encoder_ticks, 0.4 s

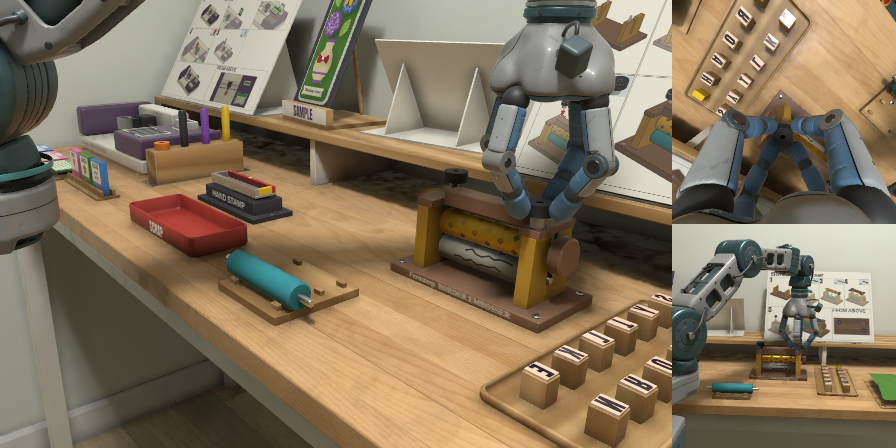R joints 23 15 44 55 0 81 -118, 608 -369 122, 0 0 -100, 17 99 0, 29, tips 0 -25 157, 25 0 156, 0 23 156, -22 0 155. Torso joints 522. Base. Camera 86 -639 280, 65 69 -32, 73 -69 1
2309,2214,2554,2674,2054,2964,701,29,0,-25,157,25,0,156,0,23,156,-22,0,155,522,0,0,2048

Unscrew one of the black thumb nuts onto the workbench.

2241,2302,2572,2639,2055,2981,1272,28,0,-24,156,24,0,156,0,23,155,-22,0,155,520,0,0,2048
